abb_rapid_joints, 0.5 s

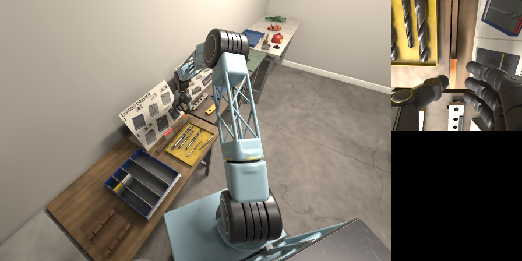R joints 16 55 19 83 -19 43 -28, 841 -50 119, 3 3 -100, 80 59 4, 27, tips 0 -26 176, 30 24 178, 0 24 178, -30 24 178. Torso joints 596. Camera 12 175 942, 59 -23 -78, -36 -93 0
MoveAbsJ [16.1,54.7,18.6,83.4,-19.4,43.4,-27.6], vmax, fine, tool0;
g_MoveTo 27.2;
Set_thumb [0.0,-26.0,176.0];
Set_index [30.3,24.3,177.7];
Set_middle [0.0,24.4,177.7];
Set_ring [-30.3,24.3,178.0];
Set_torso [595.7];

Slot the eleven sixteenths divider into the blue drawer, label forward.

MoveAbsJ [15.4,56.9,17.4,83.5,-20.0,41.1,-26.7], vmax, fine, tool0;
g_MoveTo 27.1;
Set_thumb [0.0,-26.8,176.0];
Set_index [30.3,24.2,177.7];
Set_middle [0.0,24.7,177.6];
Set_ring [-30.3,24.7,178.1];
